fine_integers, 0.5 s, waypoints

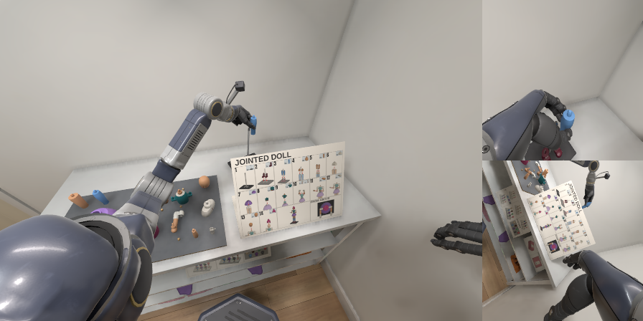R 358 -363 253, 30 -17 -94, 51 86 0, 96, tips 15 -12 123, 21 106 124, 4 106 125, -13 107 122, -28 104 102. L 680 202 267, 33 -62 -71, -88 -47 0, 19, tips 15 -28 124, 24 -63 125, 7 -61 125, -10 -43 56, -22 -42 51. Base. Camera 111 29 609, 69 27 -68, 36 -93 0
35844,-36341,25336,7348,27038,-1244,9600,1495,-1205,12306,2110,10565,12424,396,10632,12532,-1254,10668,12163,-2814,10436,10223,68020,20154,26713,22190,-13301,9124,1880,1505,-2795,12430,2369,-6253,12534,669,-6095,12485,-1041,-4328,5616,-2167,-4155,5126,0,0,0

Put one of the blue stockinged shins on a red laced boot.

35834,-36324,25340,7346,27036,-1244,9600,1492,-1200,12307,2113,10562,12425,393,10631,12533,-1256,10666,12164,-2815,10434,10224,71189,20419,23527,23013,-12248,9604,422,1708,-4496,11933,2188,-5276,12254,623,-5404,12188,-1064,-4358,5602,-2123,-4156,5125,-12,-13,-2
